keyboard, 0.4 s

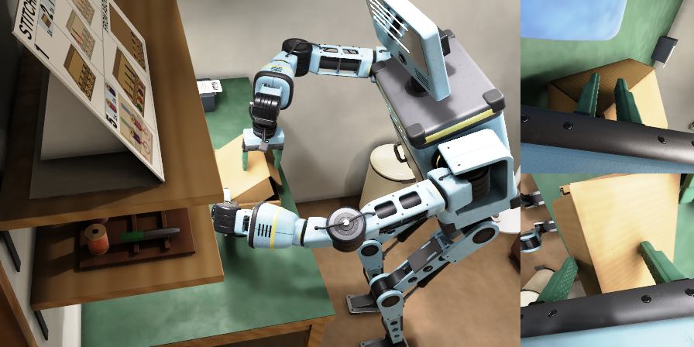R 55 1103 1218, -3 100 -4, -98 -3 -20, 86. L -68 1191 1142, -16 56 81, -10 -83 55, 22. Base. Camera 1255, 3 68 73, 100 -5 0

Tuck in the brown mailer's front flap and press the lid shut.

R> a6 f26 s2 k1 j4 x1
